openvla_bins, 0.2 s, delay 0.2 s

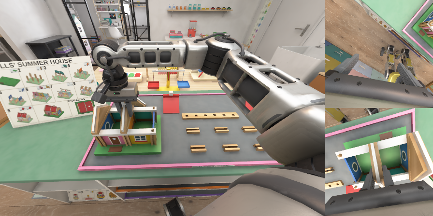R -138 20 416, 0 75 66, -100 2 -2, 21. L -378 113 52, 0 74 67, 91 -28 32, 110. Base. Head -25 42. Camera 437, 0 -74 -67

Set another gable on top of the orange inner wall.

128 128 128 128 128 128 84 128 128 128 128 128 128 255 128 128 128 128 128
